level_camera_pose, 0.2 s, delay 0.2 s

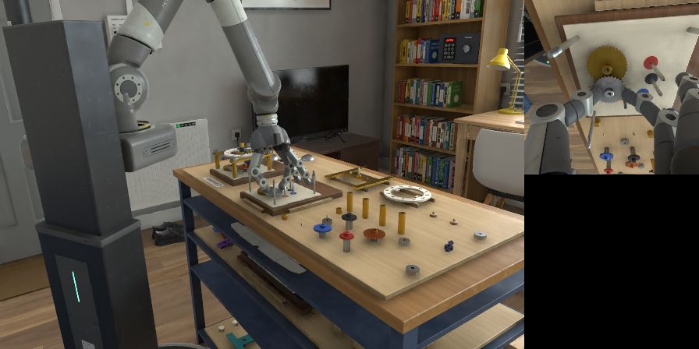R 15 390 1154, 6 99 -13, 91 0 41, 29, tips 0 -27 176, 30 98 176, 0 25 178, -30 99 175. Base. Camera 461, -1 30 95, 100 5 0
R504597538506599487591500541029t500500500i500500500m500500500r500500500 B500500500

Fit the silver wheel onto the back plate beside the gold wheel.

R504597538506599487591500541047t500490500i500527481m500511500r500525483
